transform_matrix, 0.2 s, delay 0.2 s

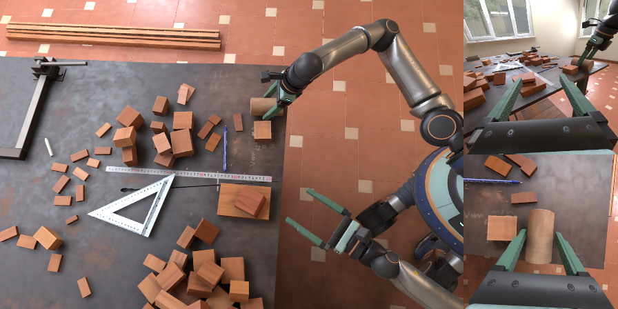R 333 -602 26, 32 -30 -90, -68 -74 0, 61. L 473 -307 86, 25 -97 -6, -97 -25 0, 80. Camera 661 -212 978, -15 -33 -93, -78 62 -10
right matrix: 0.663 -0.675 0.323 0.333 -0.607 -0.737 -0.297 -0.602 0.438 0.001 -0.899 0.026; gripper: 0.061
left matrix: 0.016 -0.968 0.249 0.473 -0.056 -0.249 -0.967 -0.307 0.998 0.001 -0.059 0.086; gripper: 0.080

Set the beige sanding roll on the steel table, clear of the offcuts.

right matrix: 0.663 -0.675 0.323 0.333 -0.606 -0.738 -0.296 -0.602 0.439 0.000 -0.899 0.026; gripper: 0.041
